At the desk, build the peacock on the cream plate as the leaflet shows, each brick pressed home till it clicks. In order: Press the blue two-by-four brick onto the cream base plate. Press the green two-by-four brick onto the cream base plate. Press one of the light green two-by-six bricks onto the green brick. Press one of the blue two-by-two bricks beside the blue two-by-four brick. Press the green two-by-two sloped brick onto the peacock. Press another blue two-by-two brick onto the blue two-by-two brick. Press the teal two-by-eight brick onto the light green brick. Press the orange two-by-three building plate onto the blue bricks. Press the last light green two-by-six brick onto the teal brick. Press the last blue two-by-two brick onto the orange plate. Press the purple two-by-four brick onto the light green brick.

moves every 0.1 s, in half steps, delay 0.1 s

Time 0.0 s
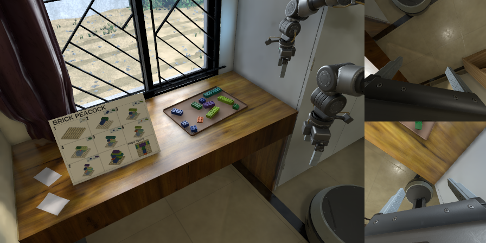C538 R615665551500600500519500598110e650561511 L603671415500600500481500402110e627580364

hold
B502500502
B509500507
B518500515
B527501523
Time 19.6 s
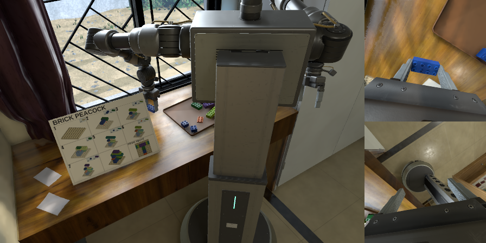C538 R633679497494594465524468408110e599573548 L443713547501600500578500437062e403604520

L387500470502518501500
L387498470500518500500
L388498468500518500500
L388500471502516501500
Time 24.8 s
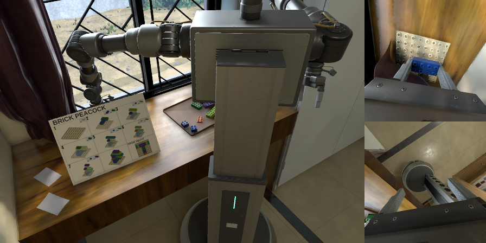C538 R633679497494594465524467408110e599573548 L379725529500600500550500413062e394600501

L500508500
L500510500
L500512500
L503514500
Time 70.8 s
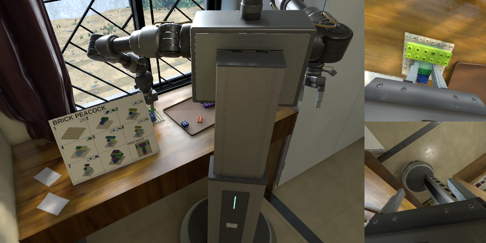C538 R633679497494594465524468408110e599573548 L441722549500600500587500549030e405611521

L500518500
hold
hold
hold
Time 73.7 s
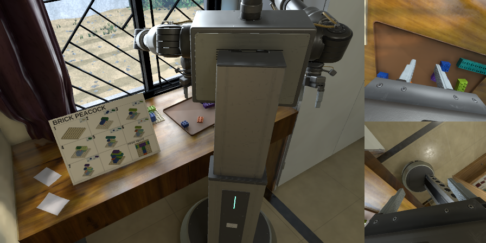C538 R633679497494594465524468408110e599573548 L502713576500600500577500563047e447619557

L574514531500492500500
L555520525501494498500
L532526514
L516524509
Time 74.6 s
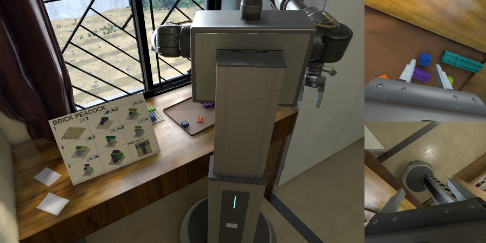C538 R633679497494594465524468408110e599573548 L518719583500600500574500567047e467624562

L500536503
L500544500e517518496
L502538501
L500526500
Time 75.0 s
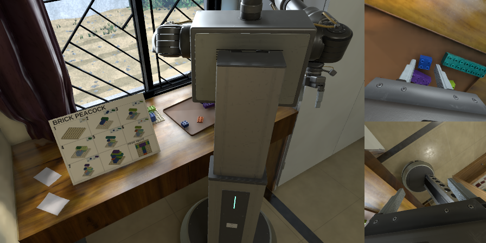C538 R633679497494594465524468408110e599573548 L518724583500600500574500568047e469626561

L500516500
hold
hold
hold
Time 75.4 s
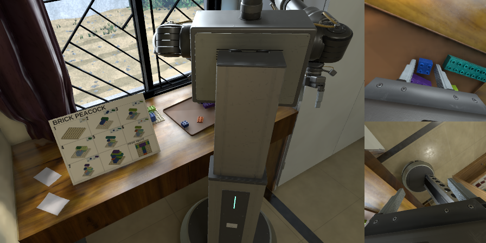C538 R633679497494594465524468408110e599573548 L518728583500600500574500568047e470628560

L500500500500500500460
L500500500500500500460
L500500500500500500460
L498500499500500500466
hold
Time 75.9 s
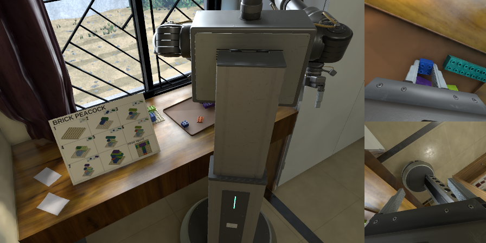C538 R633679497494594465524468408110e599573548 L518728583500600500574500568031e470628560

hold
hold
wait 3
L498480499
L494460495
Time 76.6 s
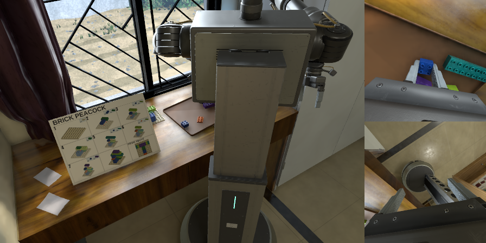C538 R633679497494594465524468408110e599573548 L517728583500600500574500568030e470628560

L479438488500502500500
L460432476499504502500
L433438464500506500500
L412454452500508500500
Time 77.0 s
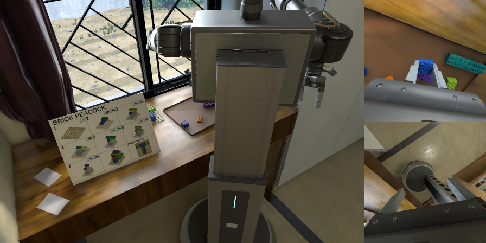C538 R633679497494594465524467408110e599573548 L512716580500600501575500566030e462622561

L399470443497510500500
L397482442497510500500
L397488442497508500500
L397490442500508500500
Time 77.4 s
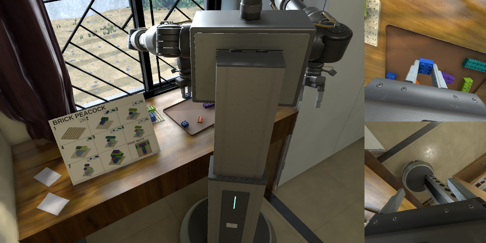C538 R633679497494594465524467408110e599573548 L492710568500600500579500561030e441617555

L400490442500508500500e405474438
L396492441500508500500
L397494442500508500500
L397498442500510500500
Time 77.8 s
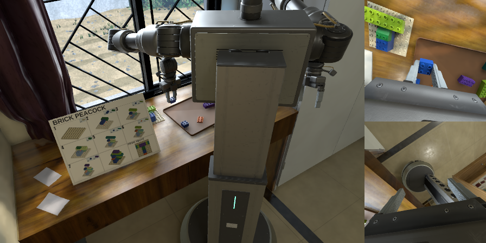C538 R633679497494594465524467408110e599573548 L471708556500600501582500557030e421613541

L403500444499510502500
L410506448500508500500
L427514459500508500500
L443522468500506500500
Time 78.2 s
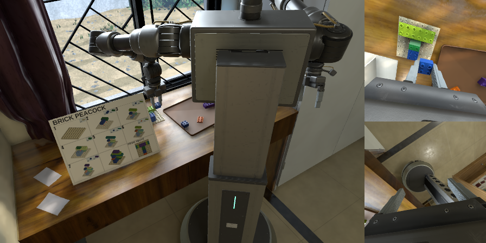C538 R633679497494594465524468408110e599573548 L451709545500600500586500551030e406608524

L464526480
L482524490
L494518498
L500512500
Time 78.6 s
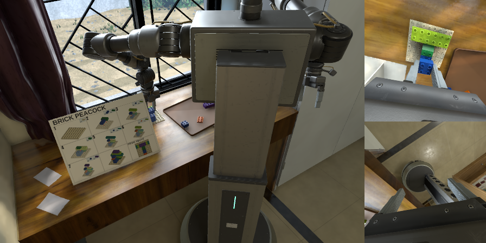C538 R633679497494594465524468408110e599573548 L445714542500600500587500550030e402607517

L500508500
hold
hold
hold
hold
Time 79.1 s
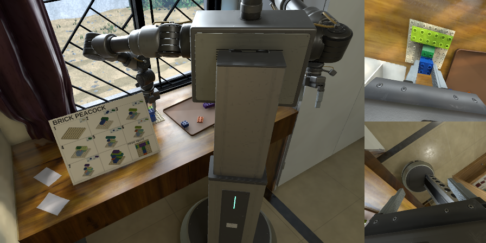C538 R633679497494594465524468408110e599573548 L445715542500600500587500550030e402608517

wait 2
L500502500498502499500
L500506500
L502508501498500499500
L501508498
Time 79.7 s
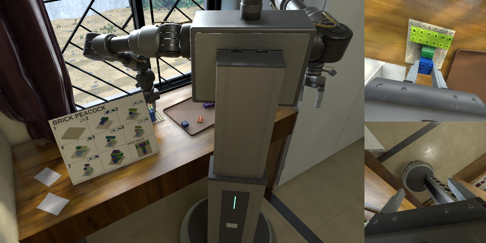C538 R633679497494594465524468408110e599573548 L445716542500600500587500549030e402608518

L501508498
L501508498
L500508500
L500510500
